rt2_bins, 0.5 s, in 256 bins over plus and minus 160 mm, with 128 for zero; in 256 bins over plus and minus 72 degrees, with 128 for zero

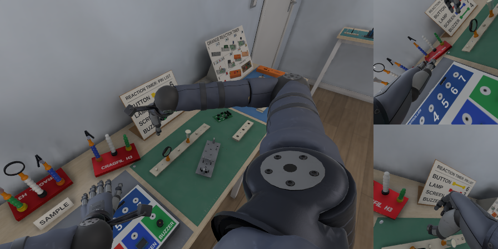R 518 -372 129, 5 2 -100, 90 -44 4, 25, tips 15 19 125, 15 75 126, 7 44 74, -10 40 66, -21 39 60. L 403 -91 51, 9 -4 -99, -92 38 -10, 29, tips 56 -104 74, 26 -143 97, 4 -153 102, -18 -145 98, -40 -123 85. Base. Head -50 42. Camera 104 -64 602, 48 -56 -67, -76 -65 0

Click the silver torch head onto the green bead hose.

0 81 59 104 127 132 129 187 128 128 128 128 128 128 128 128 128 128 128 128 128 128 128 128 128 128 128 128 128 176 128 128 128 128 128 128 128 128 128 128 128 128 128 128 128 128 128 128 128 128
